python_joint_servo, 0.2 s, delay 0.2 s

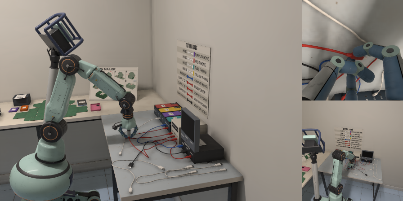R joints 15 1 118 22 53 -113, 382 -34 24, 3 24 -97, 10 96 24, 19, tips 0 28 102, 12 2 133, -12 3 133. Torso joints 74. Base. Camera 170 -1496 710, 22 93 -30, 97 -24 -2
arm.servo_j([0.262, 0.020, 2.053, 0.386, 0.918, -1.973])
arm.gripper.move(0.019)
arm.move_thumb(0.000, 0.028, 0.102)
arm.move_index(0.012, 0.002, 0.133)
arm.move_middle(-0.012, 0.003, 0.133)
torso.move(0.074)
base.move(0.000, 0.000, 0.000)

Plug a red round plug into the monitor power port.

arm.servo_j([0.264, 0.004, 2.037, 0.377, 0.950, -1.961])
arm.gripper.move(0.005)
arm.move_index(0.000, 0.001, 0.125)
arm.move_middle(0.000, 0.002, 0.125)
